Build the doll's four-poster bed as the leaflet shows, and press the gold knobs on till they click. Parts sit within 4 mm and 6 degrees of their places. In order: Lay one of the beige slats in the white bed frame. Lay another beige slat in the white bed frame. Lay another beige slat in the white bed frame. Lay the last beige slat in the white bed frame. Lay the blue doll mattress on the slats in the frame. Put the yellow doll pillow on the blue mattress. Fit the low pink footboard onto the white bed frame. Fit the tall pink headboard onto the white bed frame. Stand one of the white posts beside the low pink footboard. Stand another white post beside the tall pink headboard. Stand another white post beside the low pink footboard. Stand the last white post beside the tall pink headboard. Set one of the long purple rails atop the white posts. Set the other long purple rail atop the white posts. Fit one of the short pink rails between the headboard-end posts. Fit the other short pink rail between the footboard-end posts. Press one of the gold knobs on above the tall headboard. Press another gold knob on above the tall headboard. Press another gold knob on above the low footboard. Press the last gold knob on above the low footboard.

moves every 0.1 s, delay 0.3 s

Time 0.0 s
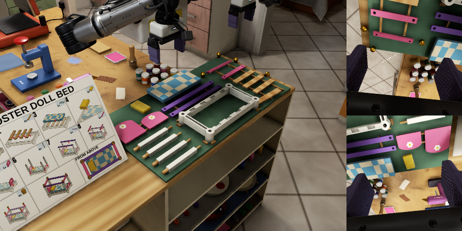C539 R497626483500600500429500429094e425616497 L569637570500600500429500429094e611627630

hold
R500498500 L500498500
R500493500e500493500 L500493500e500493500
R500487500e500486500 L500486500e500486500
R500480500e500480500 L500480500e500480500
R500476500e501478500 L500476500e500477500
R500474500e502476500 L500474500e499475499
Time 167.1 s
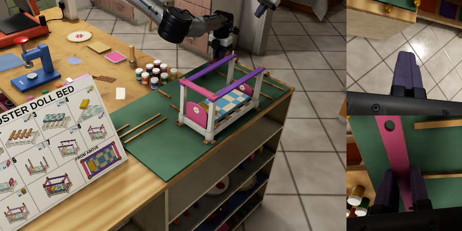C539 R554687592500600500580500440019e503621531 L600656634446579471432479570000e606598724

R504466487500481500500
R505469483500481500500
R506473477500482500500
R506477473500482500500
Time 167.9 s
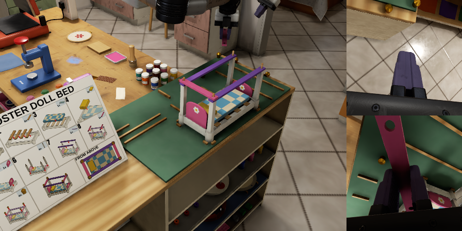C539 R557657582500600500600500491019e500601524 L600656634446579471432479570000e606598724

R511490457500482500500
R511490456500481500500
R511491456500481500500
R511490457499482500500
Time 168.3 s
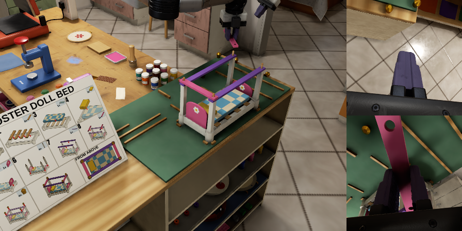C539 R561652565500600500598500517019e494597519 L600656634446579471432479570000e606598724

R511490457499482499500e496494497
R511490457500481499500e497492498
R511491458500481500500
R510495462500483500500
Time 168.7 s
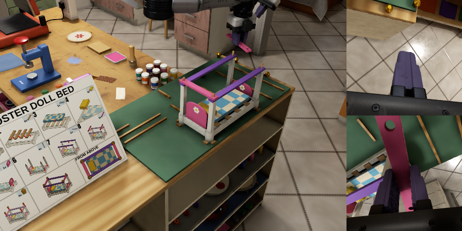C539 R566648547499600500590500543019e490596516 L600656634446579471432479570000e606598724

R506504476500487500500
R503514489499492500500
R501513498499496500500
hold
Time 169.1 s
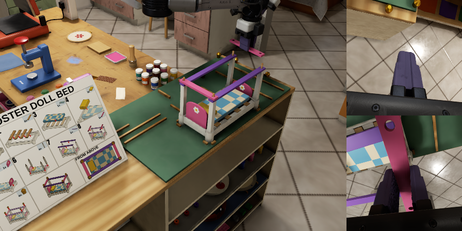C539 R570644530500600501576500565019e490594516 L600656634446579471432479570000e606598724

hold
hold
R499503500
R499507500
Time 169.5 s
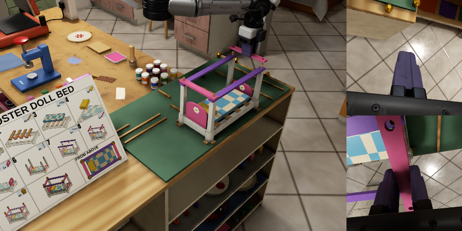C539 R571648527500600500571500571019e490596516 L600656635446579471432479570000e606598724

R500509500
R500507500
R500504500
hold
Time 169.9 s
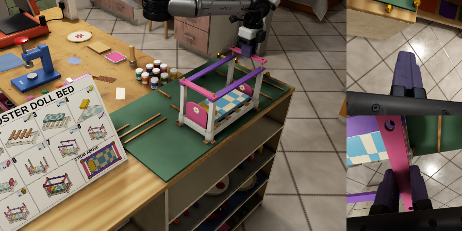C539 R571649527500600500571500571019e490597516 L600656634446579471432479570000e606598724

hold
hold
R500505500
R500510500
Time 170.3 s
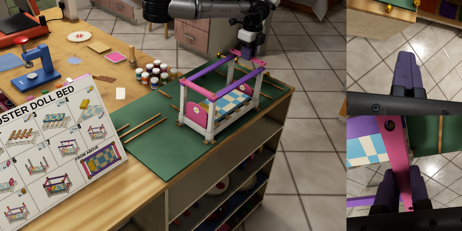C539 R571651527500600500571500571019e490598516 L600656634446579471432479570000e606598724

R500510500
R501506500500500499514
R500503500500500499513
hold
hold
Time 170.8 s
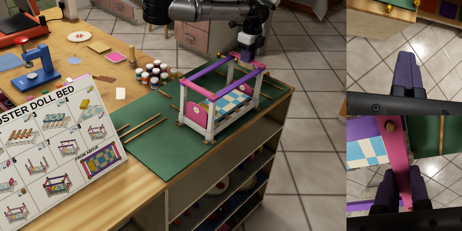C539 R571654527500600500571500571019e490600516 L600656634446579471432479570000e606598724

hold
hold
hold
hold
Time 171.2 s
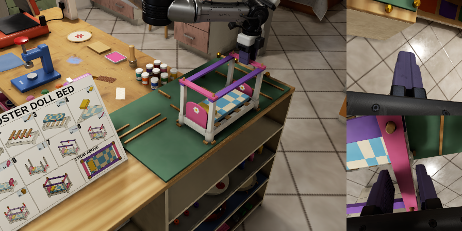C539 R571655527501600500571500571032e490600516 L600656634446579471432479570000e606598724

hold
R501487502
R501476507500502500500
R502480524500509500500e507486504
R503494541500516500505e511492507
R504503552500518500500e514498510
R505506555501519500500e518503512
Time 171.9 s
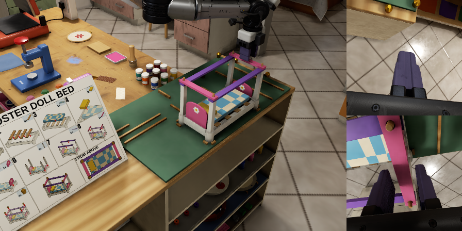C539 R571650528501600500571500570032e490598516 L600656634446579471432479570000e606598724

R504506555501519500500e520503515
R504506555500519500500
R504507555500519500500
R504507555500519501500
